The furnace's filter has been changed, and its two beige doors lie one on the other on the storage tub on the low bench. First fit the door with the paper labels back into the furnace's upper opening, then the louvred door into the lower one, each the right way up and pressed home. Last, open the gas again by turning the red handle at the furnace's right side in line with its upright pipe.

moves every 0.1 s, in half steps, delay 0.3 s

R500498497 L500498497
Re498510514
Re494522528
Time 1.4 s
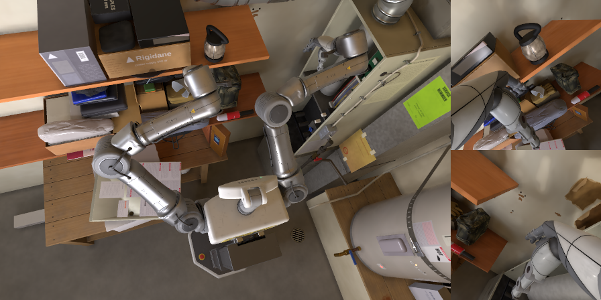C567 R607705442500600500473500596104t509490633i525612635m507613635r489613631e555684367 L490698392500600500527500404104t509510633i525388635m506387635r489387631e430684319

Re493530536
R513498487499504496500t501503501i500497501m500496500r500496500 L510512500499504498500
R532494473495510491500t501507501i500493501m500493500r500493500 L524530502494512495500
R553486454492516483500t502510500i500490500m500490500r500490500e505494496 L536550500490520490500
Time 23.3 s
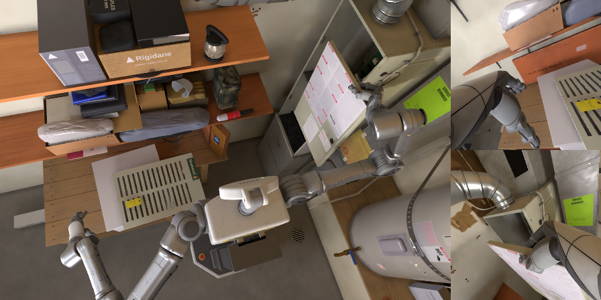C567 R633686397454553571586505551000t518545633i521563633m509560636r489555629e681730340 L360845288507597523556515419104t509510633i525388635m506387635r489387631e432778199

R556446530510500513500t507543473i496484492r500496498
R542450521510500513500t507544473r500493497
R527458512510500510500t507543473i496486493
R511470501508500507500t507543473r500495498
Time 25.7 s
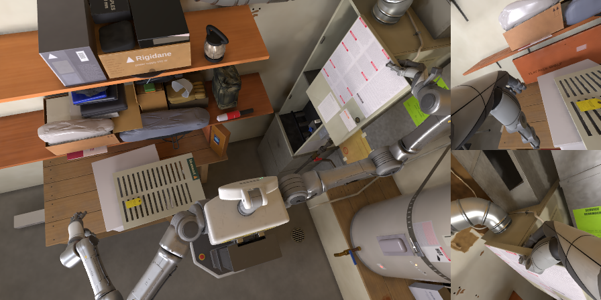C567 R663671412442543569580513559000t518544633i522560633m509560636r489557629e681729340 L359845288508597523556515419104t509510633i525388635m506387635r489387631e432778199

hold
R510498497
hold
hold
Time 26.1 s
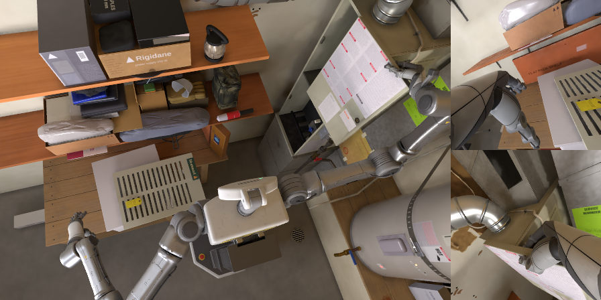C567 R663673412443544569580513558000t518544633i522560633m509559636r489557629e682731340 L359845288508597523556515419104t509510633i525388635m506387635r489387631e432778199

R509506498t507533483i500490496m497487494r500497499
R510508497t502510497i500497499m499496499r500499500
Rt500499500i499500500m500501500r500501500
R513508497501502502500i499500500
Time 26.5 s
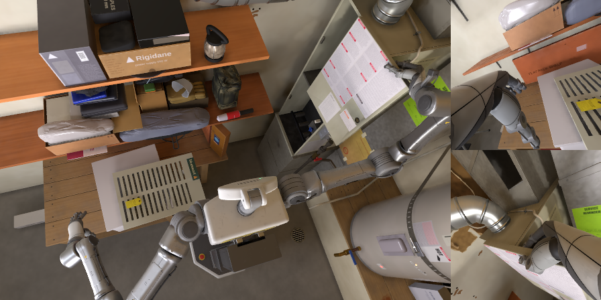C567 R663673412443544569580513558000t518544633i522560633m509559636r489557629e682731340 L359845288508597523556515419104t509510633i525388635m506387635r489387631e432778199

R514506495i500501500m501501500r500501500
R514504495t500501499m501502500r500502500
Rt500500499i500504500m501504500r500504500
Rt499494499i500511501m500508499r500509501
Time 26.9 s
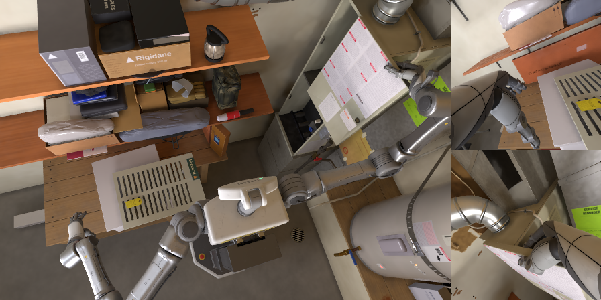C567 R663674412443544569580513558004t517540634i522561633m509560636r489558629e682732340 L359845288508597523556515419104t509510633i525388635m506387635r489387631e432778199

Rt498490499i501515502m499511499r500512502
Rt498486499i501517502m499512499r500513501
R502502499t498488501i501515502m500511500r500513501
Rt498490501i501514501m499510500r500512500
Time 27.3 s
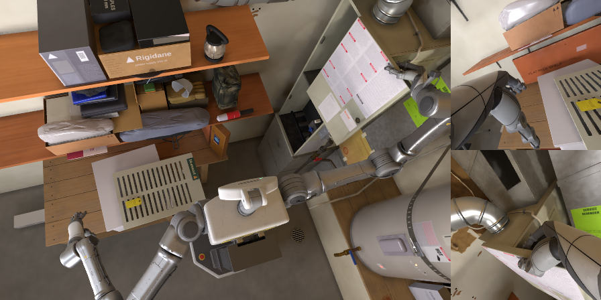C567 R665674412443544569580513558013t516536634i523565633m509565636r489562630e682732340 L359845288508597523556515419104t509510633i525388635m506387635r489387631e432778199

R501496494t498491501i501512500m499510500r500512500
R505486481500502503500t498490500i500512500m498510500r500511500
R512482460499506506500t498490500i500511500m499511500r500511500
R520490434496512511500t498489500i500511500m499511500r500511500e502496486
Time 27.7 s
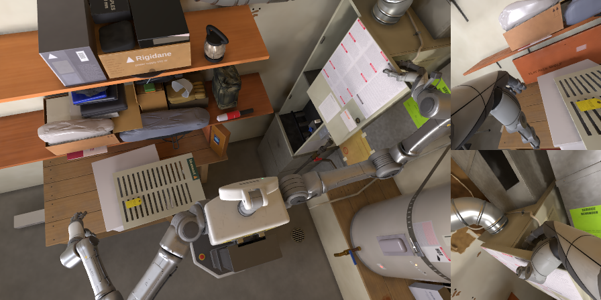C567 R665674411443543570580513558045t514521634i524586636m508580635r488579631e682732340 L360845287508597523556515419104t509510633i525388635m506387635r489387631e432778199

R520500428495514514500t498489500i500511500m500511500r500511500e505502484
R517504446496510511500t498490500i500508500m500510500r500511500
R513504467498506507500i500505500m500507500r500507500
R508506481496504505500i500501500e502502486
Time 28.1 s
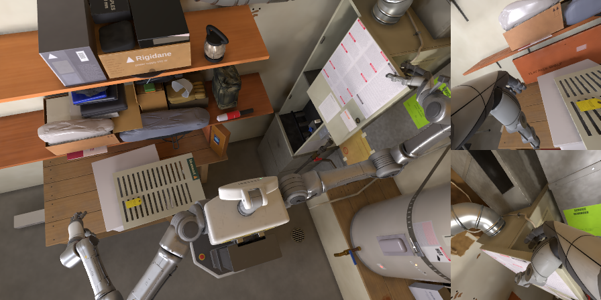C567 R667671406443542571582516556069t512510634i525599636m507592635r488592631e682731339 L360845288508597523556515419104t509510633i525388635m506387635r489387631e432778199

R506504482496504505500i500499500e503498478
R505502481498506504500i500498500e502494473
R504500476498504504500i500499499e502498473
R506500475498504504500i500502498e502498476
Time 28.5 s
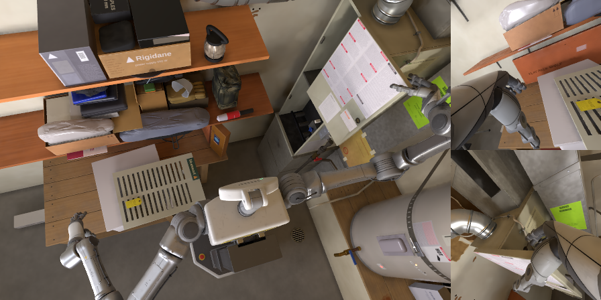C567 R671672395445539574584523549092t510499634i525610636m507604635r488604631e683732336 L360845287508597523556515419104t509510633i525388635m506387635r489387631e432778199

R509502470498506507500i501505498e503500468
R516508452495512514500i501506498e503498439
R518510438495518519500i500501498e502500425
R512512447494522522500i500501498e500498434
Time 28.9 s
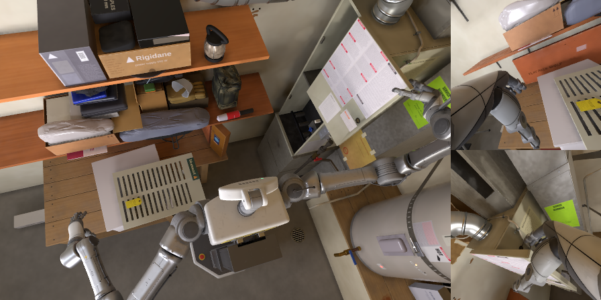C567 R672673391447539575585527546089t510498634i524603638m507604635r488605631e683731330 L360845287508597523556515419104t509510633i525388635m506387635r489387631e432778199

R507514469493522523500e496496450
R502518493491522525500e494494456
R499520506491522525500e493490462
R498520507491522525500e491488459
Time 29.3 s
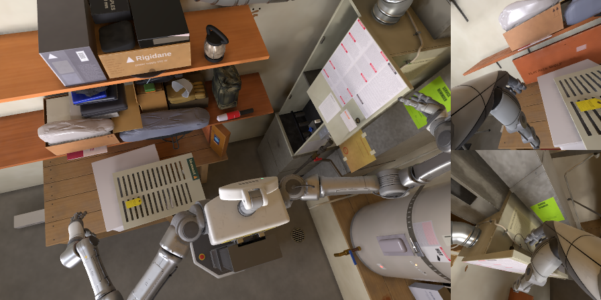C567 R675674381451535580586537536089t510498634i525603637m507604635r488605631e684731317 L360845288508597523556515419104t509510633i525388635m506387635r489387631e432778199

R498518504491522525500e489486460
R498518501491524525500e487484464
R498516501493524523500e487484467
R498518504493522523500e490486480
